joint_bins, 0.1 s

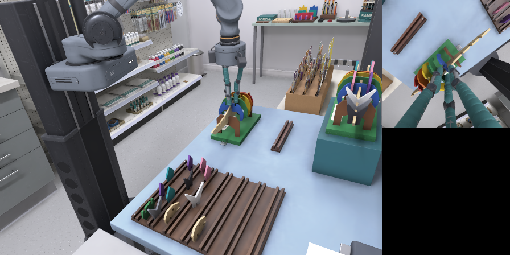R joints 26 -54 43 105 -10 38 -148, 535 107 945, 0 0 -100, -23 -97 0, 18. Torso joints 853. Base. Camera 696 -759 1342, -31 81 -49, 95 30 -9

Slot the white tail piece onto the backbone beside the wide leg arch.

129 129 121 129 126 135 128 36 128 128 128 128
